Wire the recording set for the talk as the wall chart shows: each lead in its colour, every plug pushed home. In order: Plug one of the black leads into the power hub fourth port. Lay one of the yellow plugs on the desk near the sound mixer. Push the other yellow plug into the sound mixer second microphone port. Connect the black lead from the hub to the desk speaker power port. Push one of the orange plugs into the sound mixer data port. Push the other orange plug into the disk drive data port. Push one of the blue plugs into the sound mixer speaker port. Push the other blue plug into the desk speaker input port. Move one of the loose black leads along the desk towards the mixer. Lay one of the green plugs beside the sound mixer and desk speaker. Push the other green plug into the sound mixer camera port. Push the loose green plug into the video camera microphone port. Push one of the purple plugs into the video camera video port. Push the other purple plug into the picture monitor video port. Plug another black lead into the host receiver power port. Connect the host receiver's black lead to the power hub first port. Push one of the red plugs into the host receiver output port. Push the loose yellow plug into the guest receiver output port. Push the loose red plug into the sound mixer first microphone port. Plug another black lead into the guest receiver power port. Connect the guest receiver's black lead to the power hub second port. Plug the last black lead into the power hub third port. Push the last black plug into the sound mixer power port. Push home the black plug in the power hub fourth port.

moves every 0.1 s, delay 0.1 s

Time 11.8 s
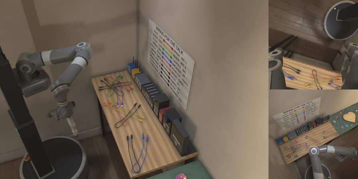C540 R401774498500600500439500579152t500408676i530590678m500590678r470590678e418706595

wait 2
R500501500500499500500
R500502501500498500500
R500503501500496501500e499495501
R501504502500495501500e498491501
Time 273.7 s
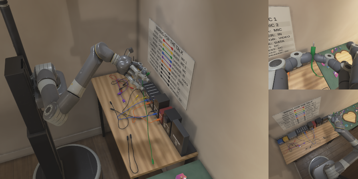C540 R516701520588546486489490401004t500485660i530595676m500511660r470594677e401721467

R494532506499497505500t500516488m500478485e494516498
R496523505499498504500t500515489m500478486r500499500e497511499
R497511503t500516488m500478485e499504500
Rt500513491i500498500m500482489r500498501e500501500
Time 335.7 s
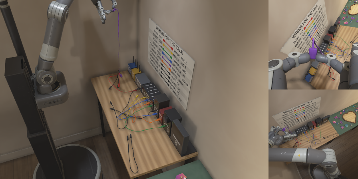C540 R464660656575560471442537427012t500481658i530607671m500516661r470601674e394634580

hold
hold
R500500500500501500500
hold
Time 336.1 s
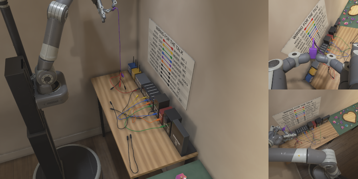C540 R464659656575559471443537427012t500481658i530607671m500516661r470601674e394634580

hold
hold
hold
hold
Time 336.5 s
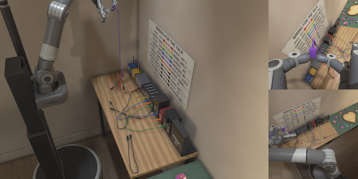C540 R464659656575560471442537428012t500481658i530607671m500516661r470601674e394634581

hold
hold
hold
hold
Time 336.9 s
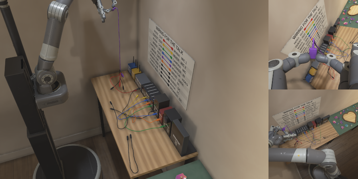C540 R464659656575560471442537428012t500481658i530607671m500516661r470601674e394634581

hold
hold
hold
hold
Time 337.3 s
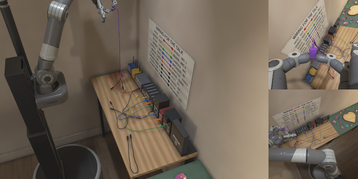C540 R464659656575560471442537428012t500481658i530607671m500516661r470601674e394634581

hold
hold
R500521500
R500546500e505500494
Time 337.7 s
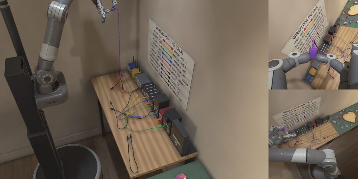C540 R464659656575560471442537428012t500481658i530607671m500516661r470601674e394634581

R501566500e510502495
R501566500e511504499
R500510500e501501499
R498458499e493497499
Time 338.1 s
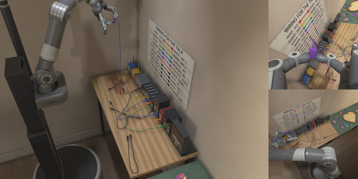C540 R464684656575559470442537428012t500481658i530607671m500516661r470601674e398635579

R497489498e498499499
R500551499e510504501
R504583501e518509506
R502574501e519511509
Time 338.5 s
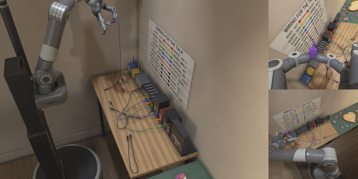C540 R463686656575560471442538428012t500481658i530607671m500516661r470601674e398635579

R498511499e503502501
R497445499e485491492
R497416499e480489492
R499421499e486493497
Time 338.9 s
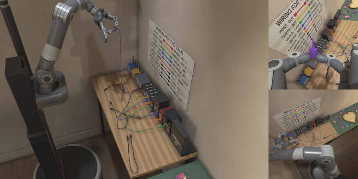C540 R464692656575559470442538428012t500481658i530607671m500516661r470601674e399636580

R502453500
R502484500t500516489m500474483
hold
hold
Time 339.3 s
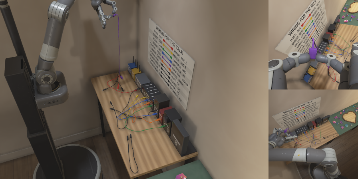C540 R464670656574560471442537428012t500481658i530607671m500516661r470601674e395634579

hold
hold
hold
R500500499
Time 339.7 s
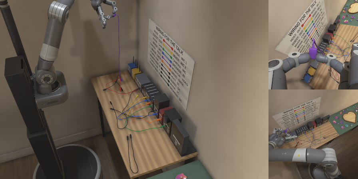C540 R464670656575560471442537428012t500481658i530607671m500516661r470601674e395634579

hold
hold
hold
hold
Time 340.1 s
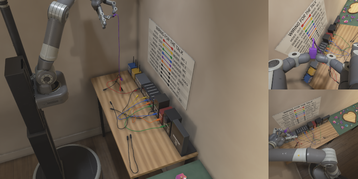C540 R464670656575560471442537428012t500481658i530607671m500516661r470601674e395634579

hold
hold
hold
hold
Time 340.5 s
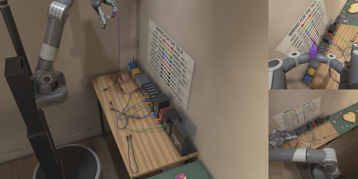C540 R464670656575560471442537428012t500481658i530607671m500516661r470601674e395634579

hold
hold
hold
R500503498499497501500
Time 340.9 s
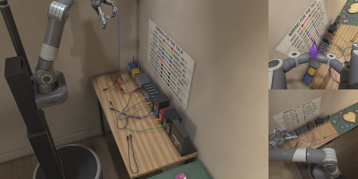C540 R464670656575560471442537428012t500481658i530607671m500516661r470601674e395634579

R499507496498493503500
R499510493496489504500
R499512493495486505500
R499514493495485505500
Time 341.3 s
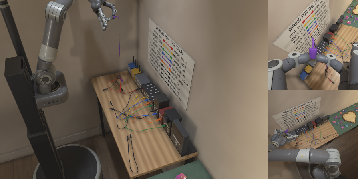C540 R464674654575562477450531419012t500481658i530607671m500516661r470601674e393632574

R499515493494484505500e487494477
R499515493494485505500e486494479
R500514493495486505500e480493484
R499513494495486504500e479494487
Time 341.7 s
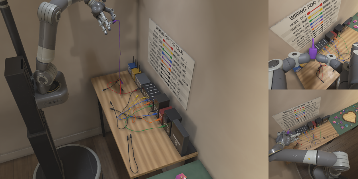C540 R464681652575566489469520407012t500481658i530607671m500516661r470601674e388629565

R499512494494487504500e490498486
R500512494494488504500e505501483
R502517492493486504500e521505474
R502523488491481505500
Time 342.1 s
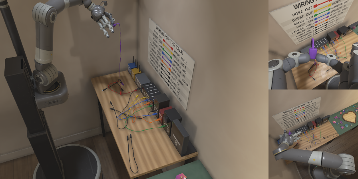C540 R463688649572570499491508401012t500481658i530607671m500516661r470601674e387629555

R501528484490477505500
R502532480489476505500
R504535477490479505500
R506536476492483506500
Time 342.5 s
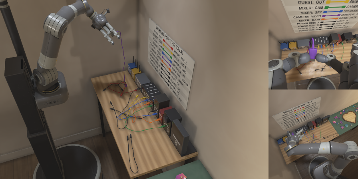C540 R464702641565575511525492404012t500481658i530607671m500516661r470601674e405638536

R506535475493486507500
R507533473494490507500
R509532471495492507500e522527471
R510530470495492508500e520529470
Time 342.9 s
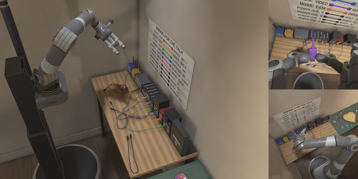C540 R467717629554583514543487411012t500481658i530607671m500516661r470601674e417650521

R511529469494492507500e515528472
R512528469494493507500e512528474
R512526469494493507500e510527475
R513525468494493506500e507526476
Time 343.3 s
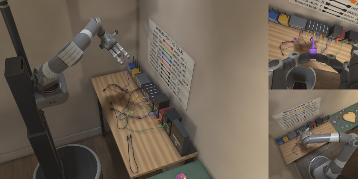C540 R472729617545588513554485417012t500481658i530607671m500516661r470601674e422660512

R513525467494493506500e505525478
R513524466493493506500e504524480
R514523467493492505500
R514524467493492505500
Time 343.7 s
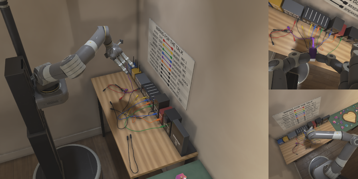C540 R478741600534594509566483427012t500481658i530607671m500516661r470601674e425675500

R513523467493493504500
R512521470493494504500e502518488
R510518475494495503500
R509515480495496502500
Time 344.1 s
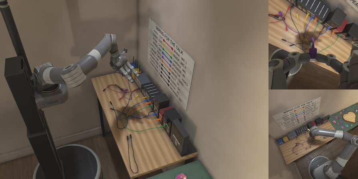C540 R483750588528596504574481435012t500481658i530607671m500516661r470601674e425681495

R505509487497497502500
R502504495
hold
Rt500516490m500474482
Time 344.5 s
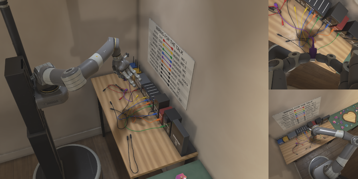C540 R485753583526597501577481439012t500481658i530607671m500516661r470601674e425685493

R499499500499500499500
hold
hold
hold
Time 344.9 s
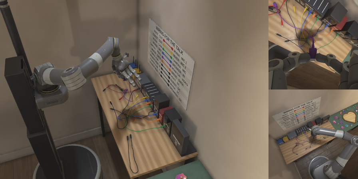C540 R485753583527596501576479439012t500480658i530607671m500516661r470601674e425684493

R497499509501500500500
R494498519
R491497529501499499500e511493516
R488496536501499498500e514492521
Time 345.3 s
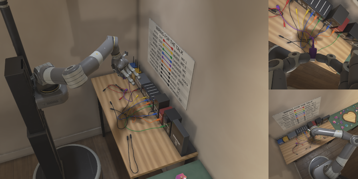C540 R483753588527596502576480439012t500480658i530607671m500516661r470601674e426683495

R486495541501499498500e515489526
R485495544502499499500e515488529
R485494545502499499500e514488531
R486493544502498498500e513488532
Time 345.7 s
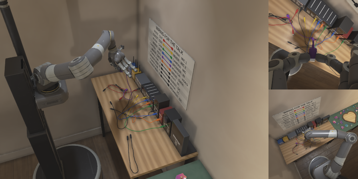C540 R477751607529596504577479440012t500480658i530607671m500516661r470601674e433678507

R485491543502498498500e511488533
R484489543502499499500e509488533
R485486543502499499500e506487534
R485483542502498498500e504487533
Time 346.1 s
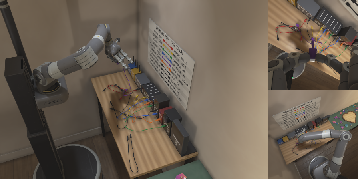C540 R470746627531595506578479441012t500480658i530607671m500516661r470601674e438672522

R485480540502498498500e502487532
R485478538502498498500e499486531
R486474537503499498500e496485529
R487471535503499498500e494485527
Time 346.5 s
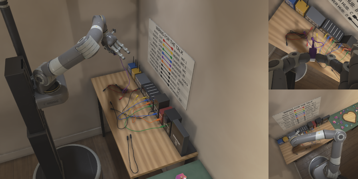C540 R463735647534593510578478442012t500480658i530607671m500516661r470601674e438663541

R488467531502498497500e492484525
R488464527502498496500e489483522
R490461523502499494500e485482519
R491458519501499493500e483482516
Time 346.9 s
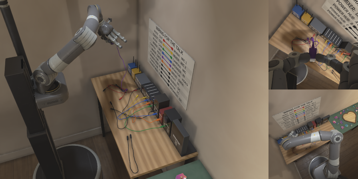C540 R458722658538591513578475443012t500480658i530607671m500516661r470601674e435658549

R493456515501499492500e482482512
R495455512501498491500e481482509
R496454508501498490500e480483506
R496454505501499490500e480484504
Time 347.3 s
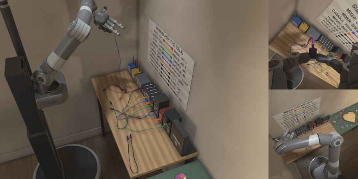C540 R456702664549586515576466444012t500480658i530607671m500516661r470601674e426650555

R496454504501498490500e481485503
R497454504500498490500e482486503
R498457503500498490500e483488504
R498461503500498491500e486490503
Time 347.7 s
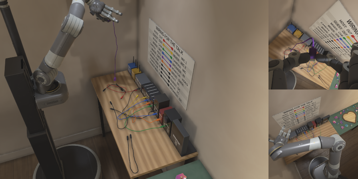C540 R455681666561577517571456446012t500480658i530607671m500516661r470601674e418643557

R499468502500499493500e489493503
R500477502500499495500
R500489501
R500496500
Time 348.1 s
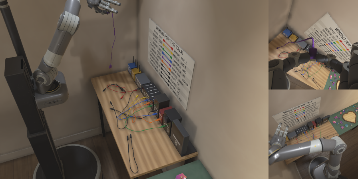C540 R454669667567571519568449448012t500480658i530607671m500516661r470601674e413640558

hold
hold
hold
hold
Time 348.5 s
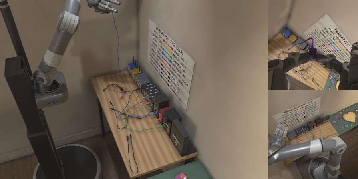C540 R454668667568571519568449448012t500480658i530607671m500516661r470601674e413640558

hold
hold
hold
hold
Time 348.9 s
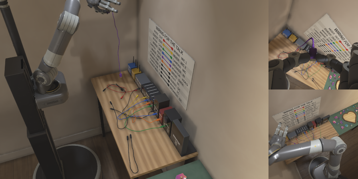C540 R454668667568571519568449447012t500480658i530607671m500516661r470601674e413640558

hold
hold
R500500500
hold
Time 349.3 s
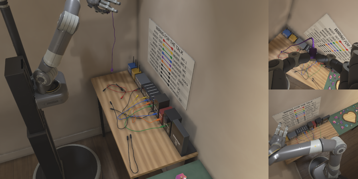C540 R454668667568571519568449447012t500480658i530607671m500516661r470601674e413640558

hold
hold
hold
hold
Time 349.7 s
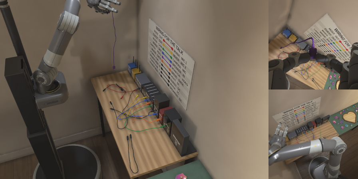C540 R454668667568571519568449447012t500480658i530607671m500516661r470601674e413640558

hold
hold
hold
hold
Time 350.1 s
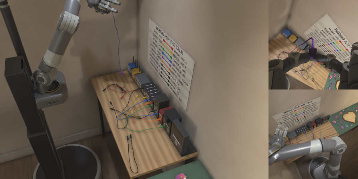C540 R454668667568571519568449447012t500480658i530607671m500516661r470601674e413640558

hold
hold
hold
hold
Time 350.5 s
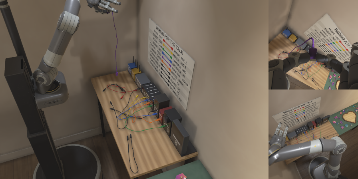C540 R454668667568571519568449447012t500480658i530607671m500516661r470601674e413640558

hold
hold
hold
hold
